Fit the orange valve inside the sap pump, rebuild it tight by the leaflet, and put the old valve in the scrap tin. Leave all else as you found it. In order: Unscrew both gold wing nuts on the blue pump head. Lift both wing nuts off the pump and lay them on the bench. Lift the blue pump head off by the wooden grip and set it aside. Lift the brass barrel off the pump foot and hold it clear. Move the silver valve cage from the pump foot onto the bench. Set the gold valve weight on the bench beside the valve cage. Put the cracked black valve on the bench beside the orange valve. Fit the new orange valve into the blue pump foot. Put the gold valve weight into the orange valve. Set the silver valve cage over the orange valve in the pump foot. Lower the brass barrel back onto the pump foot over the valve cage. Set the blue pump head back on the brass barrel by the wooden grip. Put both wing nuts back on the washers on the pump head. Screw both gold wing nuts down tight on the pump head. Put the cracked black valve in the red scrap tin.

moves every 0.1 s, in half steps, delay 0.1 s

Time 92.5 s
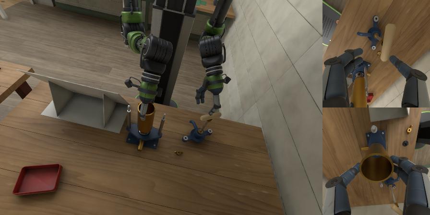C552 R504626343500600501522499598061t500460645i512538646m488539647e481599436 L569623351507597478534477409060t500539645i512462646m488462647e583603457

R499502503 L522492486
hold
hold
hold
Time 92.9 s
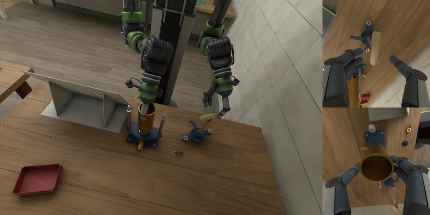C552 R504627343500600501522499598061t500460645i512538646m488539647e481599437 L574622347508597476534475409060t500539645i512462646m488462647e582603455

hold
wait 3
R497496502
L498498504
hold
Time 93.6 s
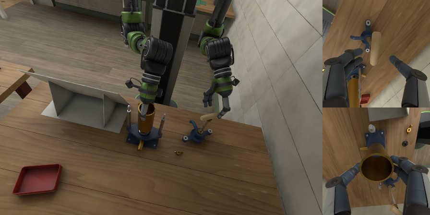C552 R504627343500600501522499598061t500460645i512538646m488539647e481599437 L574622347509597476534474409060t500539645i512462646m488462647e582603456

hold
hold
R499512503 L500516500500502500500t500496501i500504501m500504500
R499528503 L503534498t500493501i500506501m500506500
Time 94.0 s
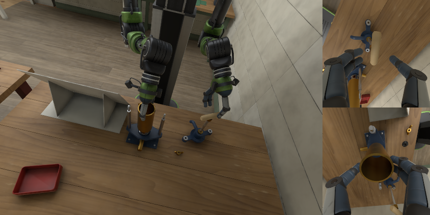C552 R504627343500600501522499598061t500460645i512538646m488539647e481599437 L574621348509597476534474409060t500539645i512462646m488462647e582603456

R499544503 L504546495500502500500t500496500i500503500m500503500
R499546503 L504546495500502500500t500497500i500503500m500503500
R499538503 L503538493t500495500i500506500m500505500
R499528503 L502530496t500495500
